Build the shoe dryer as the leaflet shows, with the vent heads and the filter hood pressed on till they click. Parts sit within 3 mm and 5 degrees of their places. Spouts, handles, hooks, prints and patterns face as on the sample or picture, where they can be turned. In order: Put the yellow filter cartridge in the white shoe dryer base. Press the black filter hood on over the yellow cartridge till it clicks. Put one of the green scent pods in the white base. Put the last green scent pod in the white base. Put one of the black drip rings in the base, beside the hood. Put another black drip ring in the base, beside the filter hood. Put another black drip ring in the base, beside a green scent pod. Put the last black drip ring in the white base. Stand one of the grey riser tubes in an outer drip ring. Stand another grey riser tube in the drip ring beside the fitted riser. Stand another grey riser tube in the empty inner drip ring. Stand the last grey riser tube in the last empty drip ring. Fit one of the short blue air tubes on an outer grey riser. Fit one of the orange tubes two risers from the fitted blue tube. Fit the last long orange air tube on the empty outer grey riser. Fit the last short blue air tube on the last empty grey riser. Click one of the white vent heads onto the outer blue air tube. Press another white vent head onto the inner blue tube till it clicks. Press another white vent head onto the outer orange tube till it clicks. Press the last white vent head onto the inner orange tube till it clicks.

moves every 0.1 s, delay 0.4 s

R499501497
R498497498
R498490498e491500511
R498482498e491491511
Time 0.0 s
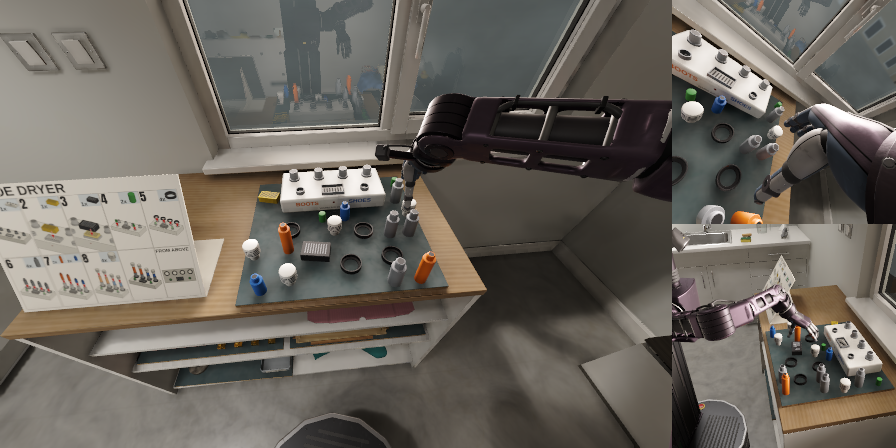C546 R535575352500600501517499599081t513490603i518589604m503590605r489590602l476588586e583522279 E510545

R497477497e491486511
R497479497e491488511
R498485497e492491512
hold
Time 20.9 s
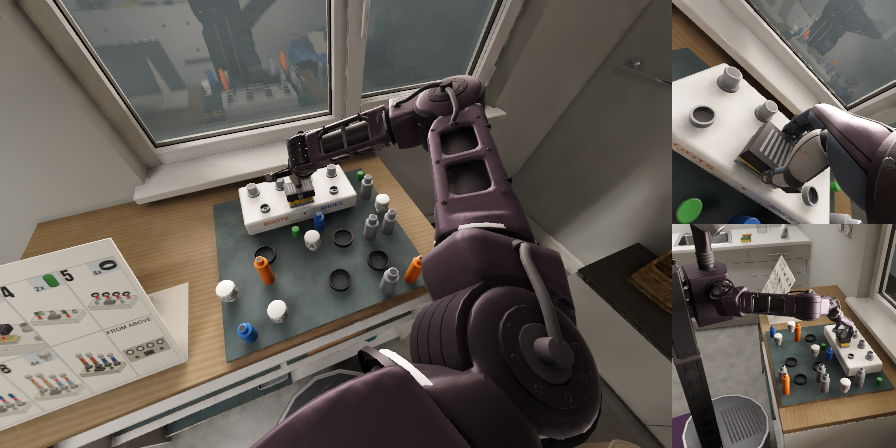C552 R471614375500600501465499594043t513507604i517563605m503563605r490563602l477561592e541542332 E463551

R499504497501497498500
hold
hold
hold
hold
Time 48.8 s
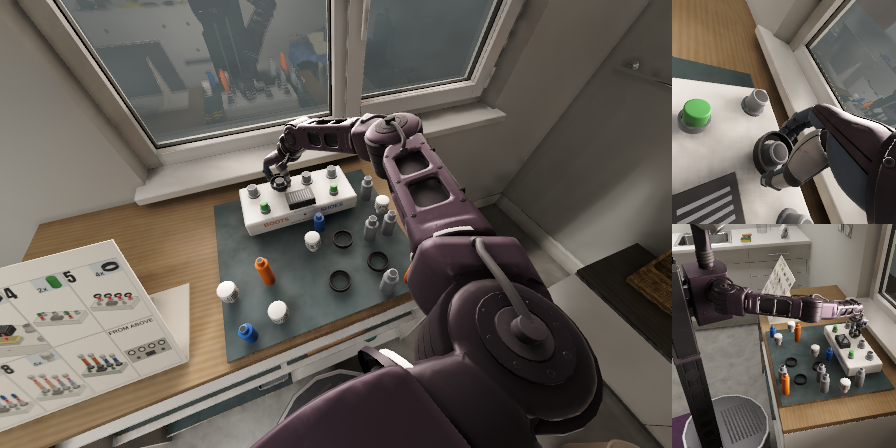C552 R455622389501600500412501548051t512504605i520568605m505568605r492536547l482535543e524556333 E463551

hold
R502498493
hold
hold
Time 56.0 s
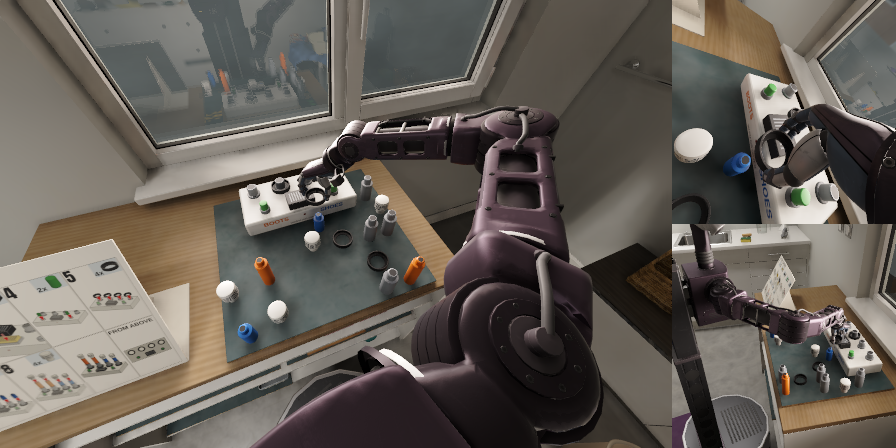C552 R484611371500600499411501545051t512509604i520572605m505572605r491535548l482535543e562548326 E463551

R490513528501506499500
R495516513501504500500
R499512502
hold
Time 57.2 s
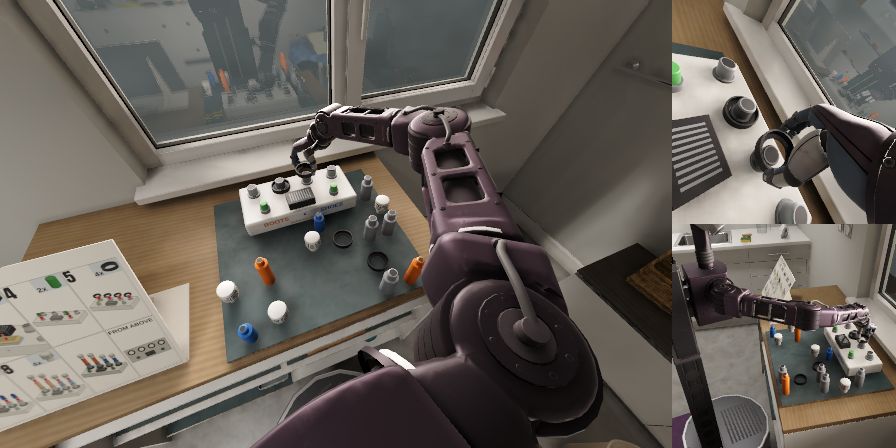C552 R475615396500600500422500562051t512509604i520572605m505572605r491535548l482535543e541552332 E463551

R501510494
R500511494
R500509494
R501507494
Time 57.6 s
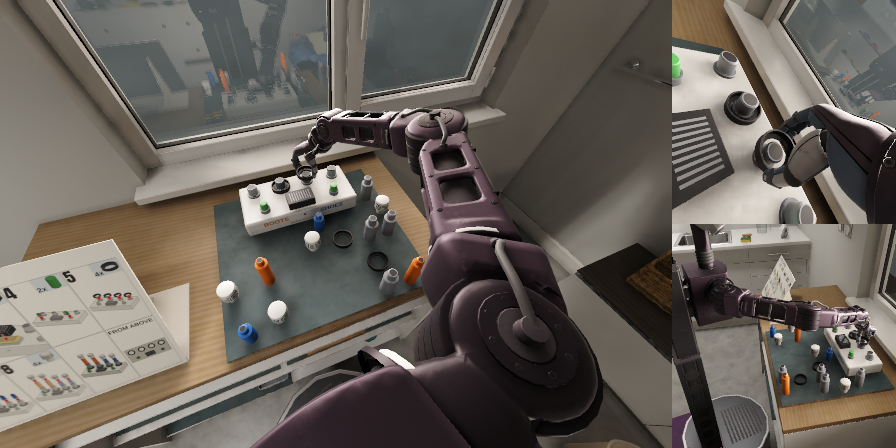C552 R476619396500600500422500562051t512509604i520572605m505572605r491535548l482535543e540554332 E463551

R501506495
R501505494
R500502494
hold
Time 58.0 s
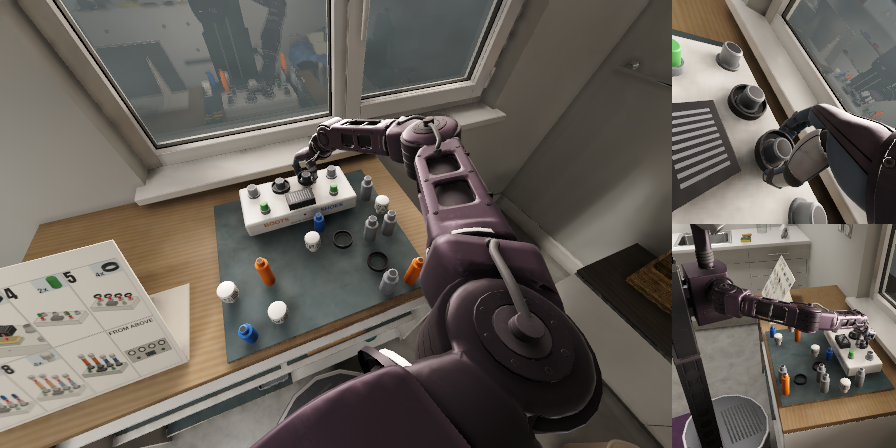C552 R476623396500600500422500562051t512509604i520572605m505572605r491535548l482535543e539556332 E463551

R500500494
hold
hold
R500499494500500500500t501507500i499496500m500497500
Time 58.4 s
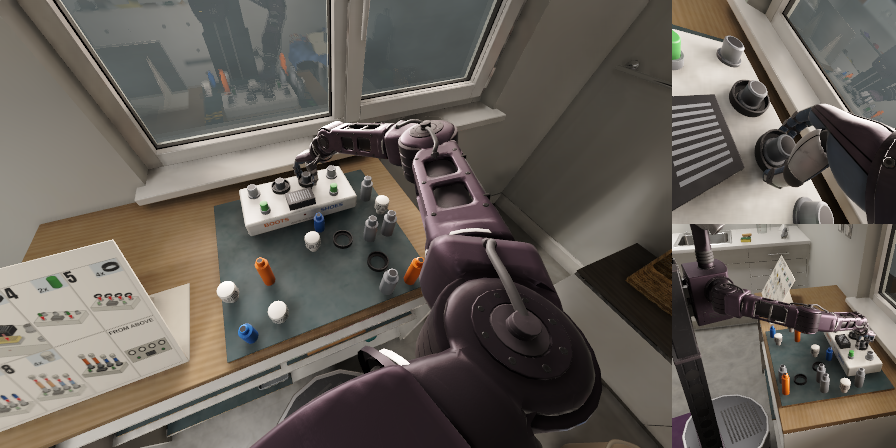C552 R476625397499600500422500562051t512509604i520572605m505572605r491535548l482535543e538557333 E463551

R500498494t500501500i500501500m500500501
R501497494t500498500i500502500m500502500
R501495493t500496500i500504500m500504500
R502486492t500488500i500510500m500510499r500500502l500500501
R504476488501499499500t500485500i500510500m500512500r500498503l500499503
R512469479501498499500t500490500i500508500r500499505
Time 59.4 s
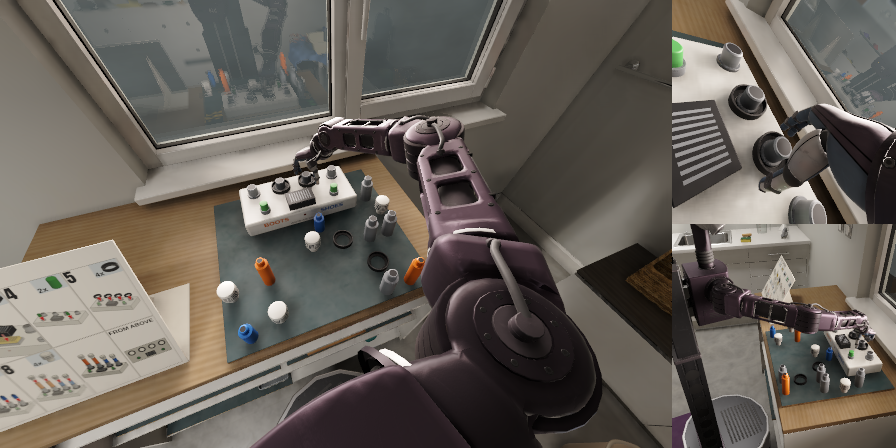C552 R477619395499600500421499561078t512494604i521584606m505584605r492533550l482534545e544553332 E463551

R535494451499491499500r500500502l500501501
R535499452499490499500
R536502452499489499500
R535506451499489499500l500500501
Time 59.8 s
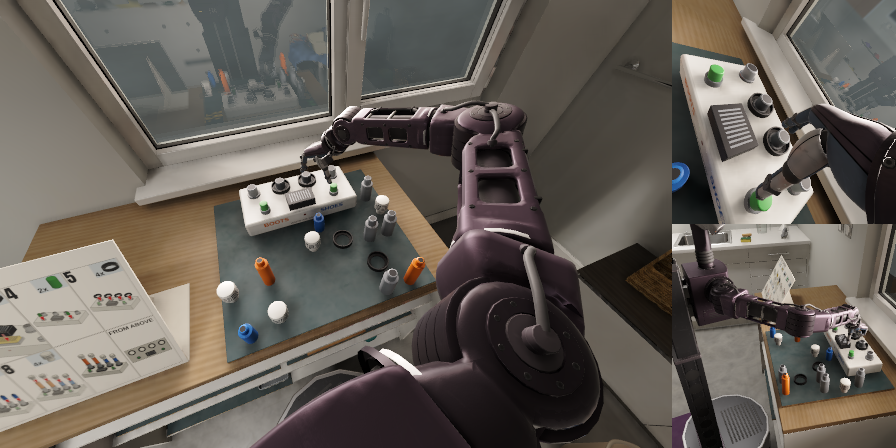C552 R487610381499600501417499556081t512493604i520586606m505586605r492533553l482532548e564548325 E463551

R535509452499489500500l500500501
R534513452500489500500
R534517453500490499500e522507474
R533521455499491499500e518508474
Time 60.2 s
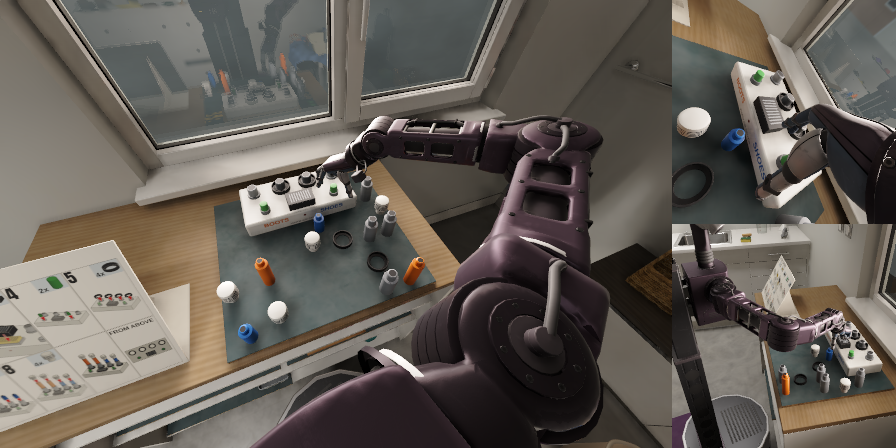C552 R503610362500600501410499543081t512493604i520586606m505586605r492533555l482533549e581550314 E463551

R532526457499492499500e516507476
R528530461499494500500
R523534467499495500500
R515532476
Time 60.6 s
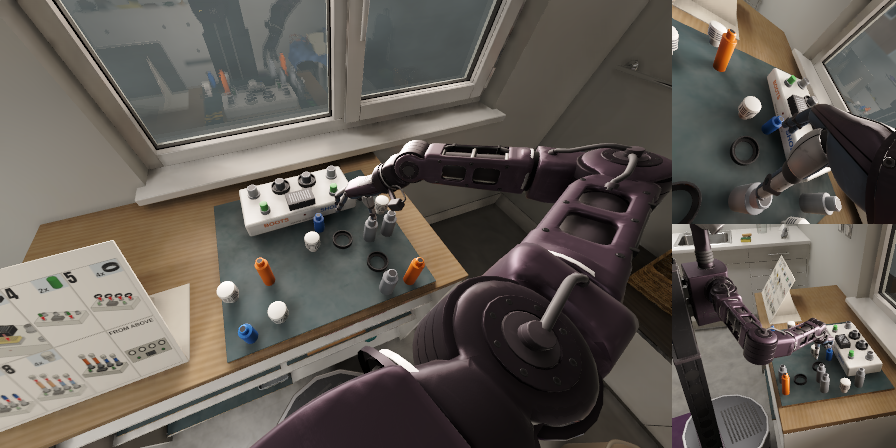C552 R515614347500600502405499532081t512493604i520586606m505586605r492533555l482533550e593552300 E463551

R508525486500498499500
R503515492
hold
hold
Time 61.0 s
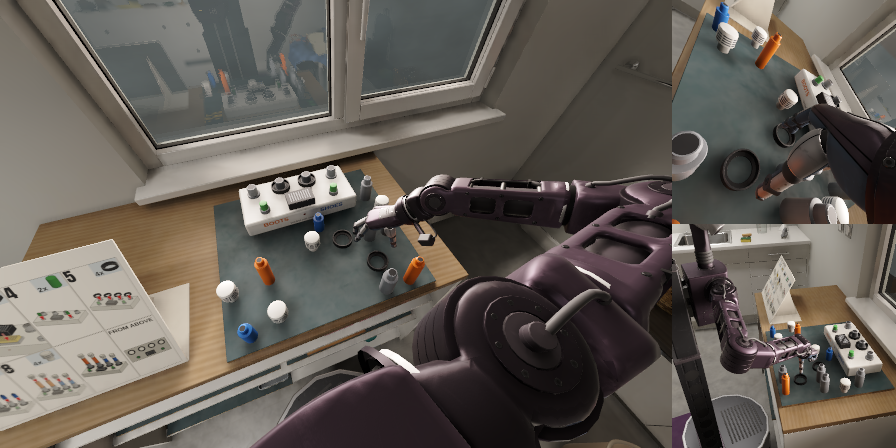C552 R525626334500600501403499524081t512493604i520586606m505586605r492533555l482533550e598553291 E463551

hold
R498500497
R498502497t500506500i499497500m500495500
R498510497499500500500
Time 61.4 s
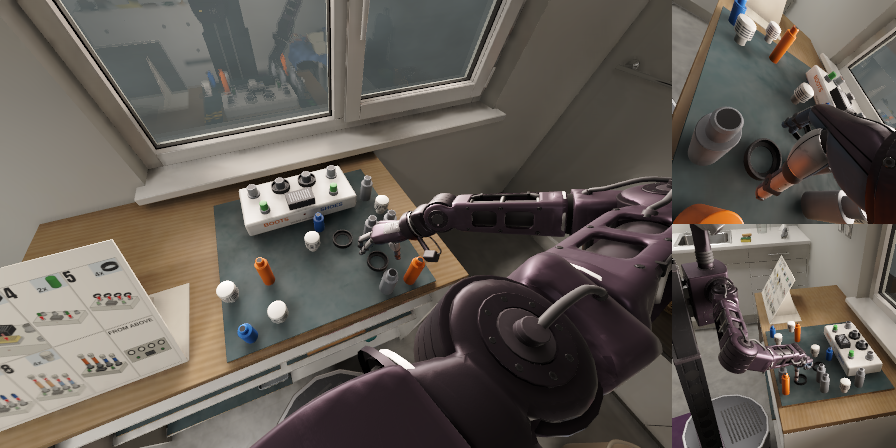C552 R527631332500600501403500523081t512493604i520586606m505586605r492533555l482533550e598553291 E463551

R498518497i500497500m500495500
R498521497499499501500t500504500i500497500m500495500
R498518497t500505500i500497500m500495500
R498511496500500500500t500506500i500497500m500495500
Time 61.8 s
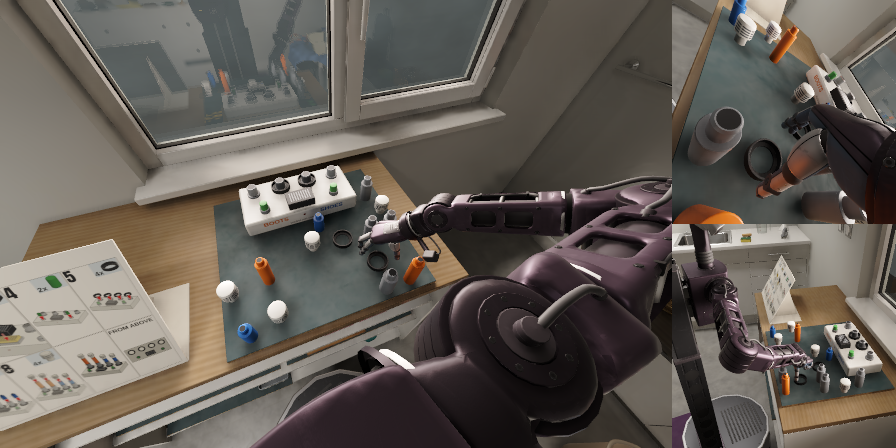C552 R527632332500600500403500523072t512498605i520583606m505583605r492533555l482533550e597553293 E463551

Rt500505500i500497500m500495500
Rt500505500i500497500m500495500
Rt500505500i500497500m500495500
Rt500505500i500497500m500495500
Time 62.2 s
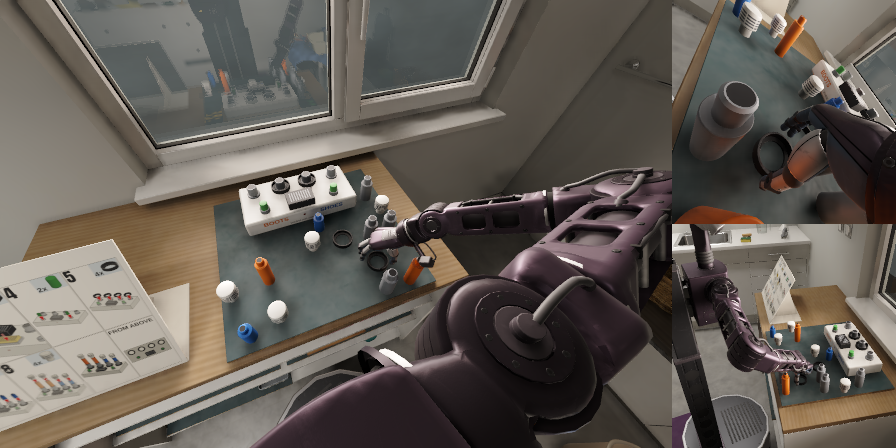C552 R527639332499600499402500522062t512503604i520579606m505577605r492533555l482533550e595553297 E463551

Rt500499500i500497500m501500500
Rt500499500i500497500
Ri500497500
Ri500497500
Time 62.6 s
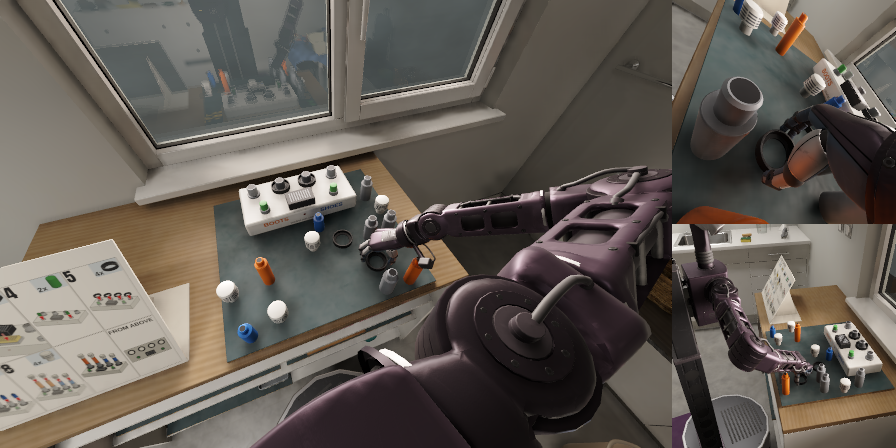C552 R527639332500600499403500522055t512507604i520575606m505573605r492533555l482533550e595553297 E463551

R498493497i500497500
R498482498500501500500t500502500i500501500m499499500
R497468501500503500500t501508500i500499500m499497500l500500499
R495456506500505499500t501512500i500497500m499494499r500500498l501500498
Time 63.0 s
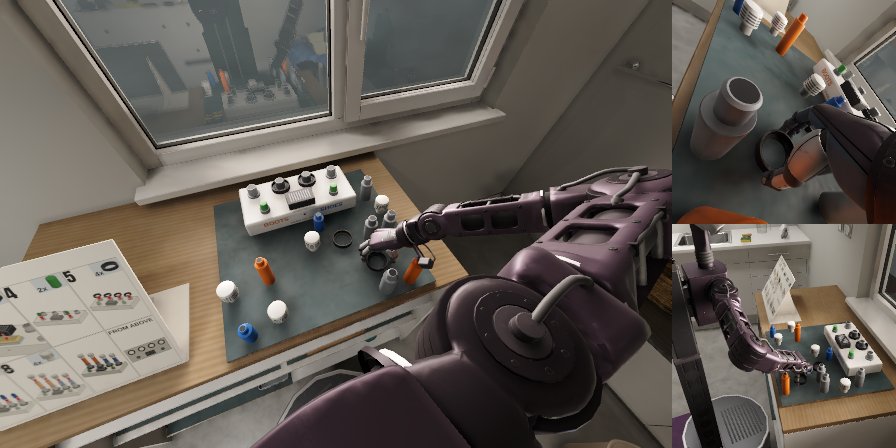C552 R527639332500600499403500522055t512505604i520572606m506573605r492533555l482533550e595553297 E463551

R492450514500506499500t501513500i500495500m500494499
R488450522500508500500t500512499i500493499m500493499r500500497l501500498
R484455530500510500500l501500498
R481462537500512500500r500500498
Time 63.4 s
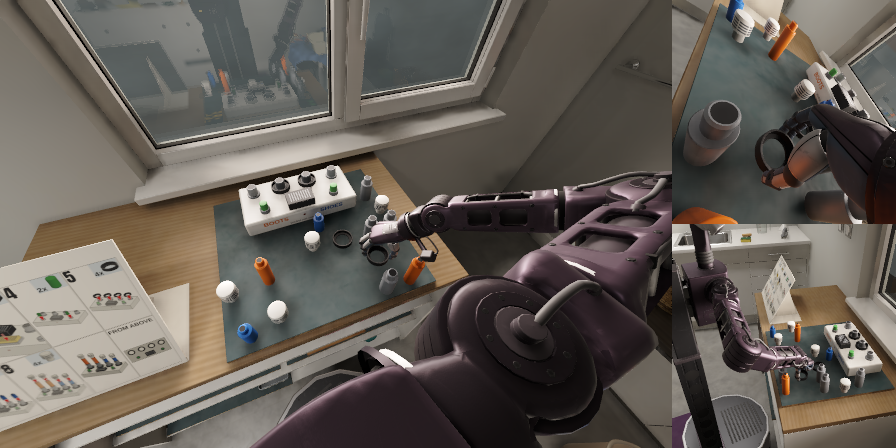C552 R526628334500600500403500526052t513508605i520573606m505572605r492533555l482533549e598552292 E463551

R479470543500513500500i499494500r500500498l500500498
R477478548501514500500
R476486550501515500500r500500498l500500498
R475492551501516500500
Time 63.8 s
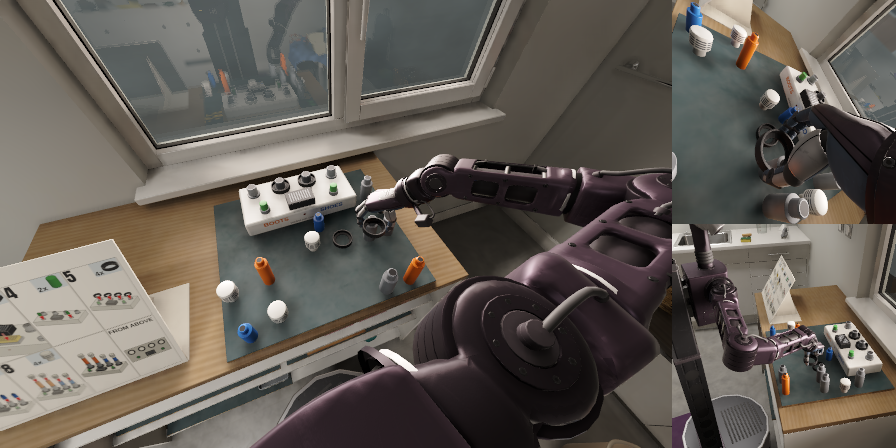C552 R521610346500600499407501538051t512508605i520572605m505572605r492533552l483533547e596551296 E463551

R476498551501515500500
R476503550501514500500r500501498l500501499
R476508550501513500500
R476512549500511500500
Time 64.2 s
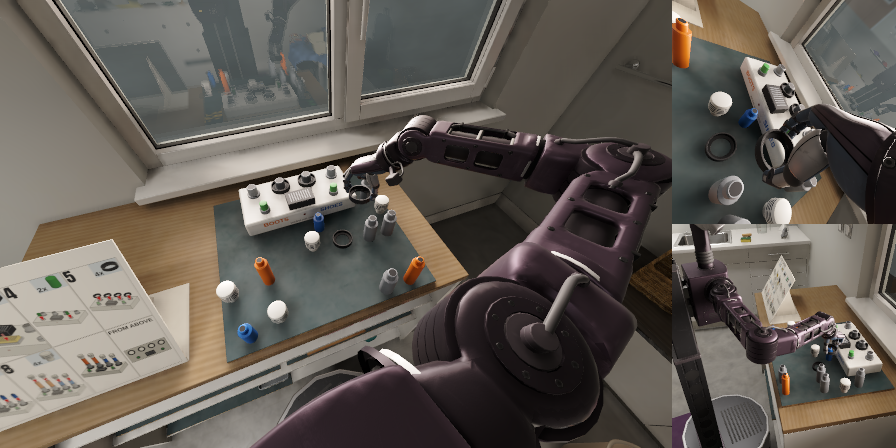C552 R512604366500600499417501556051t512508605i520572605m505572605r492533550l482533545e585550310 E463551

R477515548501509499500
R479518545501508499500e433510531
R483519536502506499500
R489518523502504500500
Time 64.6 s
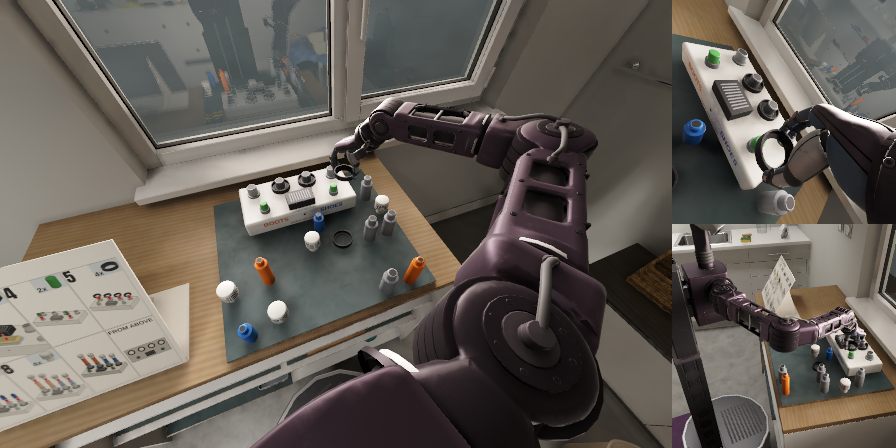C552 R502606387500600499428501569051t512508605i520572605m505572605r492534548l482534544e569550322 E463551

R495515509
hold
hold
R501499494501500499500
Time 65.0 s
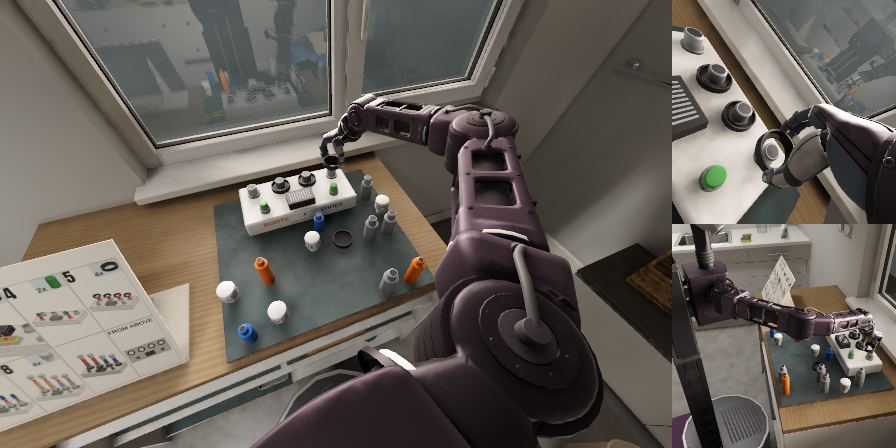C552 R495612402500600499434501575051t512508605i520572605m505572605r492534548l482534544e552552330 E463551

hold
R500500495
R500504495502500498500
R500508494503500498500
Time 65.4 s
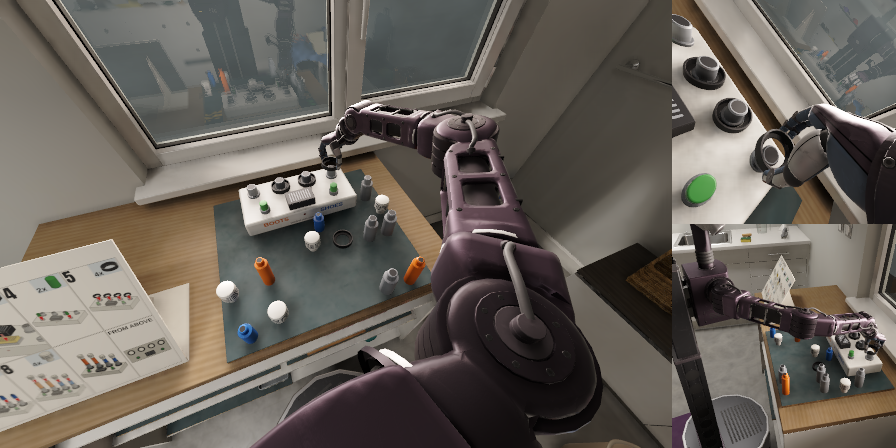C552 R495615404500600499434500575051t512508605i520572605m505572605r492534548l482534544e550554330 E463551

R500509493503500497500
R501509494
R500510494502500498500
R500511494
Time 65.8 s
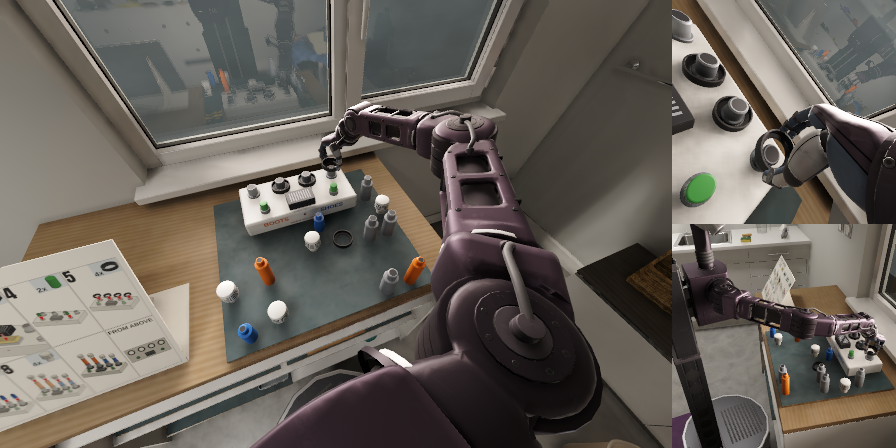C552 R495617404501600501434500575051t512508605i520572605m505572605r492534548l482534544e550554330 E463551

R500510494
R500507494
R500506493
R500505493
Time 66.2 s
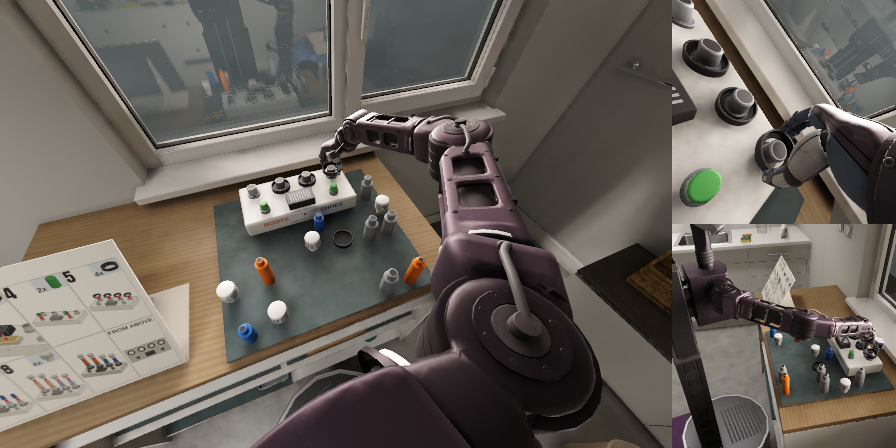C552 R495621404503600503434500575051t512508605i520572605m505572605r492534548l482534544e549556330 E463551

hold
R500500494
hold
hold
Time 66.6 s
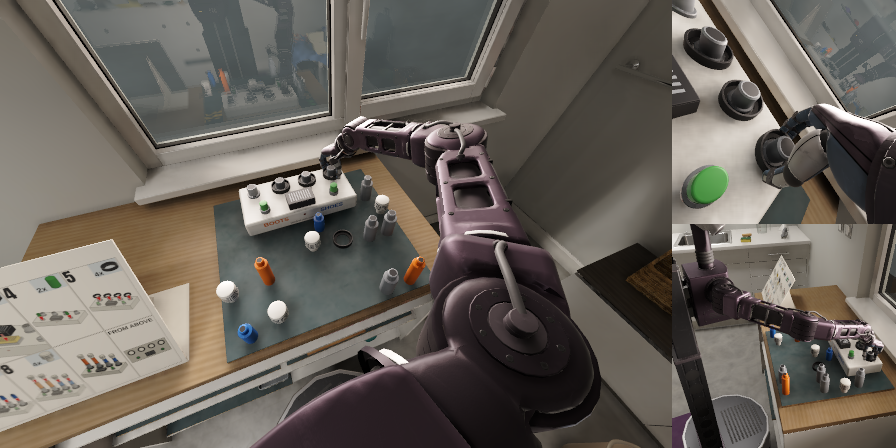C552 R495625404503600503434500575051t512508604i520572605m505571605r492534548l482534544e548558331 E463551

R500499494t500509499i499495500m501495499r500501500l500501499
R500498494t500503500i500499500m500498500l500501500
R500497494t500499500i500501500m500501500r500499500l500500501
R500494493t500497500i500504500m500503500r500499500l500499501
R501486492t500495500i500505500m500505500l500499500
R501477489500501500500t500485499i500512500m500515500r500500503l500500501
R502468479t500488500m500512500l500500502
R503465467i500507500r500500506l501499505
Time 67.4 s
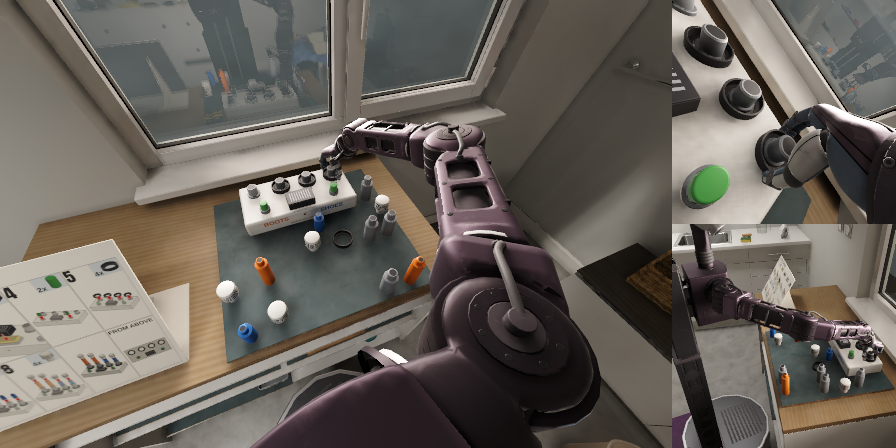C552 R495625404503600503434500575054t512506604i520573605m505572605r492534548l482534544e548558330 E463551

R506470456499501500500r500501504e522486493
R508480448499502500500e524490491
R508491444499502500500r500500502l500500501
R508500443499502501500l500500501
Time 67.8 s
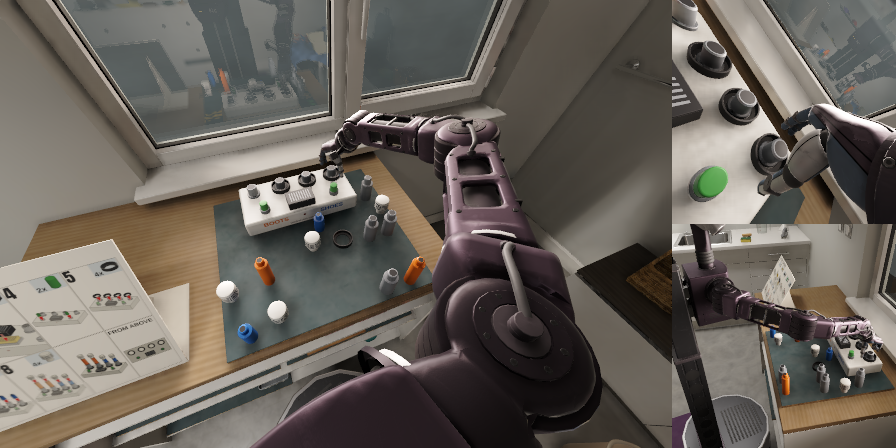C552 R496616400503600503435499576080t512493604i520585605m505586605r492533551l482534546e557552328 E463551

R508509443498502501500
R508516443497502501500
R507524446498502500500
R507530450498502500500
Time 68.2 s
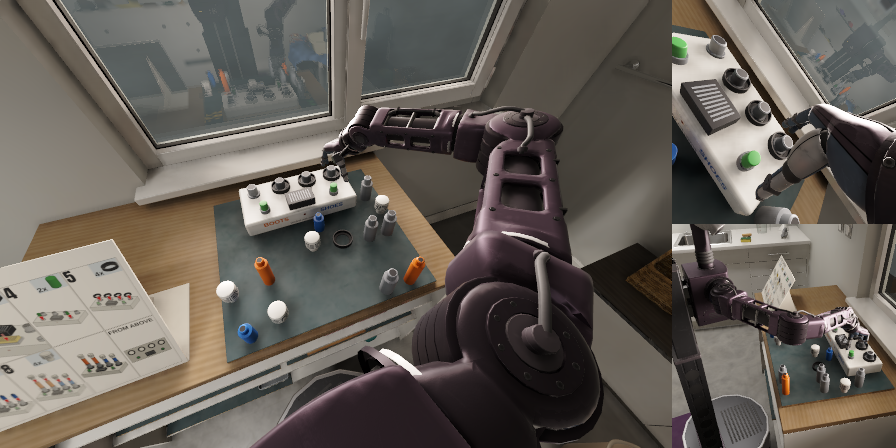C552 R498608382502600504436499577081t512492604i520586605m505586605r492534555l482533549e571549322 E463551

R506536457
R505538466
R503534477499500500500
R501527487
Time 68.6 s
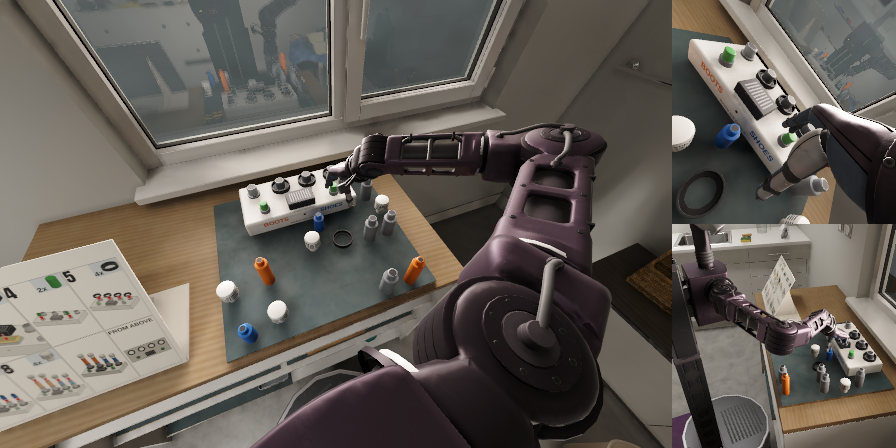C552 R501615362501600502439499579081t512492604i520586605m505586605r492534555l482533550e578552316 E463551

R500516493
R500507496
hold
hold
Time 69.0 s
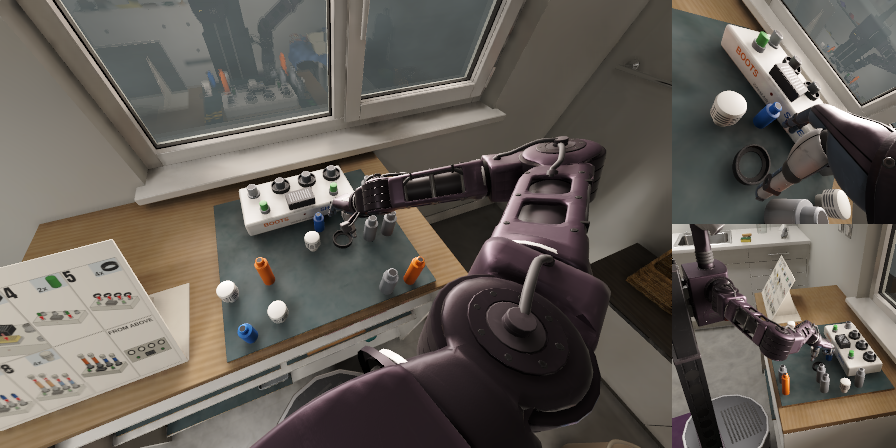C552 R503628351501600501440500580081t512492604i520586605m505586605r492534555l482533550e579555315 E463551

hold
R501511498t501506500i500497500m500495500
R501520498500501501500
R500523498t500505500i500497500m500495500e485507511
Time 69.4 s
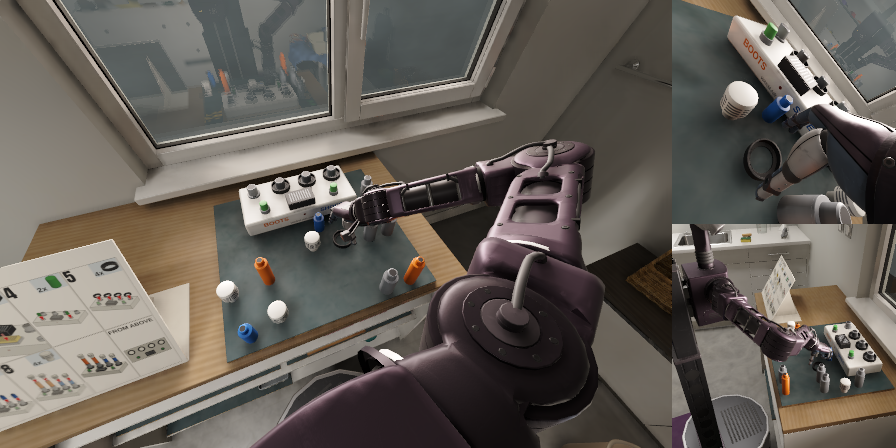C552 R503631350501600500440500580081t512492604i520586605m505586605r492534555l482533550e578556316 E463551

R500519498500500500500t500505500i500496500m500495500
R500512497t500506500i500496500m500495500
Ri500496500m500495500
Rt500505500i500497500m500495500
